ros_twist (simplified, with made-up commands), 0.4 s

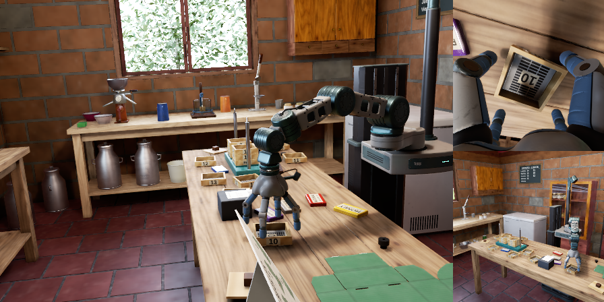R 377 -619 57, 0 0 -100, 87 -49 0, 145, tips 0 -82 157, 82 0 158, 0 82 158, -82 0 158. Base. Camera 1550 -880 567, -97 11 -22, 12 99 -5

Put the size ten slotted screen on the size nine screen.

twist: {linear: {x: 0.000, y: 0.001, z: -0.057}, angular: {x: 0.00, y: 0.00, z: 0.00}}
gripper: {position: 0.122}
thumb: {thumb_x: 0.000, thumb_y: 0.035, thumb_z: 0.000}
index: {index_x: -0.028, index_y: 0.000, index_z: 0.000}
middle: {middle_x: 0.000, middle_y: -0.028, middle_z: 0.000}
ring: {ring_x: 0.028, ring_y: 0.000, ring_z: 0.000}
cmd_vel: {linear: {x: 0.000, y: 0.000}, angular: {z: 0.000}}
